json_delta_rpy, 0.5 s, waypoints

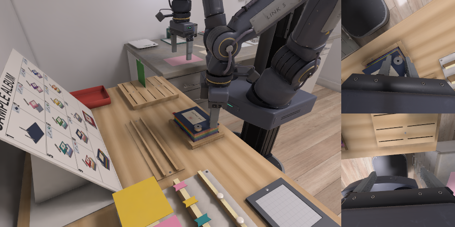R 308 -129 162, 0 0 -100, 0 -100 0, 110. L 393 211 64, 0 0 -100, 58 81 0, 33. Base. Camera 722 581 413, -37 -74 -56, -89 46 -2

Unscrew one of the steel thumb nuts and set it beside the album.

{"right": {"position": {"x": 0.7, "y": 0.4, "z": -0.9}, "rotation": {"roll": 0.0, "pitch": -0.1, "yaw": 0.0}}, "left": {"position": {"x": -0.5, "y": -0.5, "z": 0.1}, "rotation": {"roll": 0.2, "pitch": 0.0, "yaw": -63.9}}, "base": {"forward": -0.1, "left": 0.0, "turn_left": 0.0}}
